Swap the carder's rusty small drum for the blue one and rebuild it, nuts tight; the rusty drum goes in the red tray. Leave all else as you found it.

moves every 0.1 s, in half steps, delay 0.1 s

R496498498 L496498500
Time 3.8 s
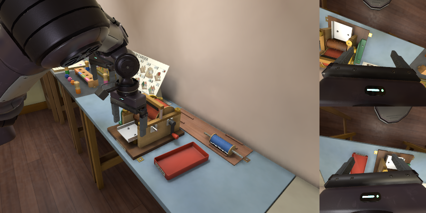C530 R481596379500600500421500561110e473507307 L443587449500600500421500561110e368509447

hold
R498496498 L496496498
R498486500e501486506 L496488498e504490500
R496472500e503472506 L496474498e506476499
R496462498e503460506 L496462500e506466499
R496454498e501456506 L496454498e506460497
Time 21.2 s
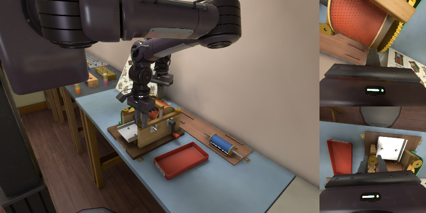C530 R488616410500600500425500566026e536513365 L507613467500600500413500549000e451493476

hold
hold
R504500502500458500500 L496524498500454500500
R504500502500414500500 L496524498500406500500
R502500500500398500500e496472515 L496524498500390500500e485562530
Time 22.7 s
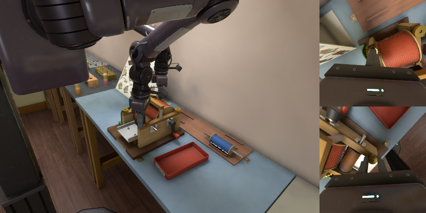C530 R488615410500600500492500400025e532500373 L507613467500600500524500403000e443512486

R500500500500396502500e502502498 L498526498500388502500
R500500498500396500500e502502498 L498526498500388500500
R500500498500396500500e502504498 L498526498500390500500
R500500498500396500500e500500500 L498526498500390500500
R500500498500396502500 L498526498500388500500e500524496
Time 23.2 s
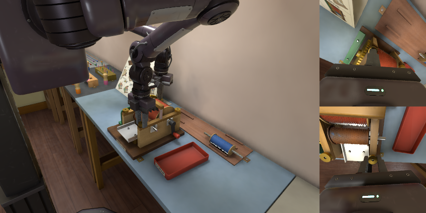C530 R488615410500600500579500439025e533501372 L507613467500600500596500472000e441519487

R500500498500396502500e500500498 L498526500500388500500e503510496
R500500498500396500500 L498526500500390500500e503510496
R502500498500396500500e502504498 L498526500500390500500e503514496
R502502498500396500500 L498526500500390500500e502512496
R502502498500396500500e503506496 L498526500500388500500e503514496
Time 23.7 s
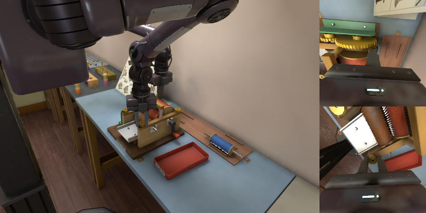C530 R488615410500600500594500533025e532500373 L507612467500600500573500569000e441521487

R502502498500396500500 L498526500500388500500e502514496
R502502498500396500500e500502500 L498526500500390500500e502518496
R502502498498404500511e502506496 L498524500500396500500e500514496
R502502498498440500500 L498516500500434500500e504504498
L496506500e500492502
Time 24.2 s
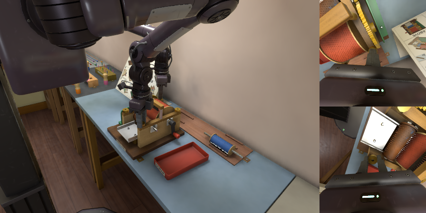C530 R488615410500600500531500595025e532500373 L507612467500600500484500599000e441521487

R502502498500498500500 L496496500500496500500e502484502
L496488498e500482502
L498486498
R496496498500508500500 L494492497500508500500
R496496498500544500500 L496496497500546500500e507480495
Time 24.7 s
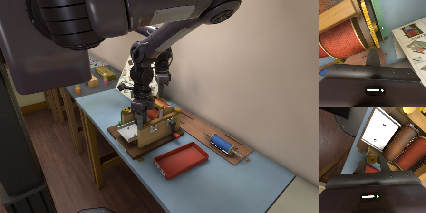C530 R489616410500600500528500596036e532500372 L507611467500600500480500598000e441518488

R496500498500584500500 L498498498500588500500e517462490
R498500498500600500500 L500498498500606500500
R502500498500604500500 L500500498500608500500
R500502498500604500500 L498502498500608500500
R498500500500604498500 L498498498500608500500
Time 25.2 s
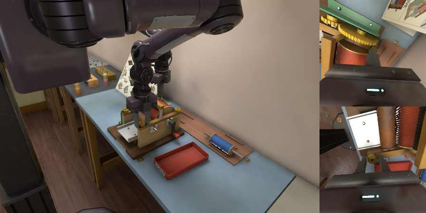C530 R489615410499600500589501545036e534505369 L507611467499600500562500579000e443510487

R498500500498602498500 L496498498500608500500
R496500498500602500500 L498498500500608498500
R498500498500604500500e505522487 L498500500498610500500e516470484
R498500498500604500500 L498500498500610500500
R498500498500604500500 L498498498500608500500e509482489
